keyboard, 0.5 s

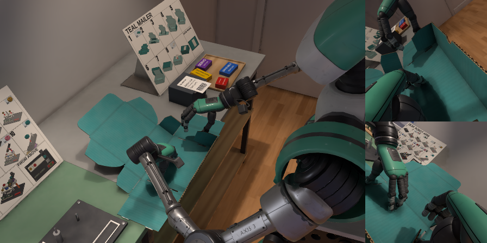R 28 822 934, -36 92 -14, -93 -36 2, 42, tips 14 18 124, 21 74 125, 4 75 125, -12 75 122, -28 77 109. L -63 881 804, 1 100 5, -40 4 -91, 96, tips 15 17 120, 21 -106 124, 4 -107 125, -13 -107 122, -28 -104 102. Base. Camera 1635, -1 64 77, 100 1 0

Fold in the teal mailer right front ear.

R> d6 f15 s54 k6 q10 l8 x3 thumb -1 1 0 L> x3 thumb -1 0 0
